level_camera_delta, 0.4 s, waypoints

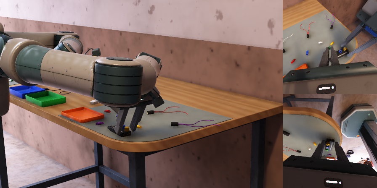R -62 465 1434, -28 85 45, -85 0 -52, 44. L -86 427 1513, 65 75 13, 21 -1 -98, 9. Camera 1333, -1 24 97, 100 3 0

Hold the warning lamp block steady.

R500507500500500500500 L500500500500500500491
